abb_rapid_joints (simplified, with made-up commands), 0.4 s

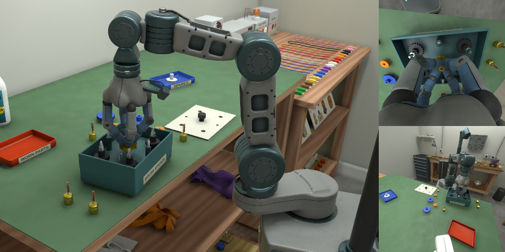R joints -30 14 0 88 3 92 -19, 513 171 1152, 0 0 -100, 84 54 0, 7, tips 0 -13 156, 13 0 157, 0 13 158, -14 0 156. Torso joints 595. Base. Camera 151 1064 1653, 21 -87 -44, -97 -25 5
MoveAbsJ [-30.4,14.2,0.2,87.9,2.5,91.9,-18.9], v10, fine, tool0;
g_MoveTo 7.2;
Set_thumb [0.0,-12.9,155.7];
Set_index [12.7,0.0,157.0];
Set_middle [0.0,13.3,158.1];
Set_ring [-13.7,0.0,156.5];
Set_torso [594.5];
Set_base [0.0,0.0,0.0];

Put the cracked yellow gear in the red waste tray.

MoveAbsJ [-29.5,13.0,0.0,87.2,0.6,92.8,-21.4], v20, fine, tool0;
g_MoveTo 0.0;
Set_thumb [0.0,2.1,147.8];
Set_index [-15.3,2.0,139.0];
Set_middle [1.0,-17.7,137.1];
Set_ring [13.3,2.0,138.5];
